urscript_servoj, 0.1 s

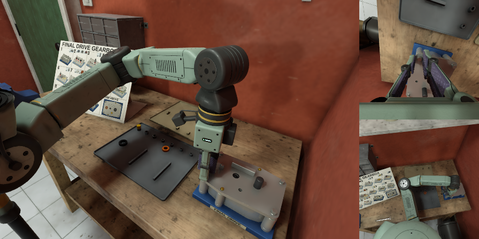R joints -41 101 72 116 71 100 150, 615 -136 97, 0 -1 -100, 74 67 -1, 17. Torso joints 614. Base. Camera 410 -372 432, 40 74 -54, 89 -46 4
servoj([-0.7147, 1.7693, 1.2545, 2.0233, 1.2464, 1.7471, 2.6098])
rq_move(218)
set_torso([0.614])
set_base([0.000, 0.000, 0.0000])

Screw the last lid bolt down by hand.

servoj([-0.7170, 1.7939, 1.2701, 2.0183, 1.2338, 1.7316, 2.4433])
set_base([0.000, 0.000, -0.0002])
